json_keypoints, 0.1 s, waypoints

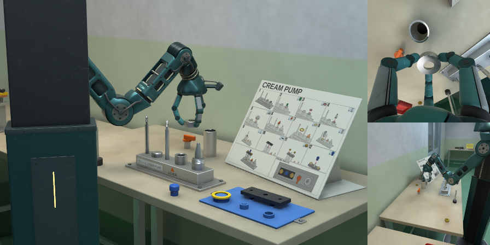R 172 -455 976, 0 0 -100, -68 74 0, 46, tips 0 -31 152, 27 16 152, -28 16 152. Base. Camera -1693 -35 1397, 96 -20 -22, -21 -98 0
{"arm": {"points": [172.0, -454.3, 1095.6, 194.5, -479.0, 975.7, 149.6, -430.3, 975.5], "thumb": [0.0, -30.9, 152.2], "index": [27.2, 15.7, 152.2], "middle": [-27.6, 15.9, 152.0]}, "base": [0.0, 0.0, 0.000]}

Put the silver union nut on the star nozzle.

{"arm": {"points": [74.8, -450.4, 1110.7, 89.6, -471.3, 990.6, 59.4, -429.8, 990.7], "thumb": [0.0, -19.6, 148.2], "index": [14.3, 8.1, 146.8], "middle": [-14.6, 8.0, 146.7]}, "base": [1.0, 0.0, 0.001]}
